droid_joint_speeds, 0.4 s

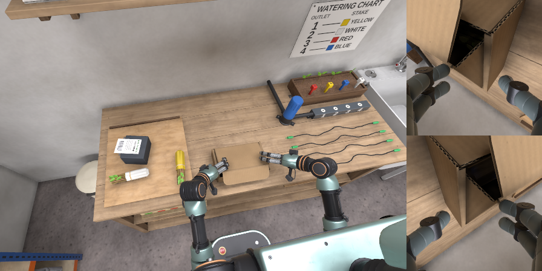R joints -14 -4 129 29 -75 -83, 463 -113 98, 60 49 -63, -9 82 56, 57, tips 0 -38 146, 12 37 146, -12 37 146. L joints -12 3 127 35 -74 -81, 468 122 98, 58 -52 -62, 13 81 -57, 57, tips 0 38 146, 12 -36 147, -12 -37 147. Torso joints 748. Base. Camera 139 252 922, 50 -10 -86, -20 -98 0

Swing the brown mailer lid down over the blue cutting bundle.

[0.05, 0.00, 0.01, -0.01, -0.06, 0.04, 0.55, 0.000, 0.000, 0.000, 0.000, 0.000, 0.000, 0.000, 0.000, 0.000, 0.05, 0.00, 0.01, -0.01, -0.05, 0.03, 0.56, 0.000, 0.000, 0.000, 0.000, 0.000, 0.000, 0.000, 0.000, 0.000, 0.000, 0.000, 0.000, 0.000]
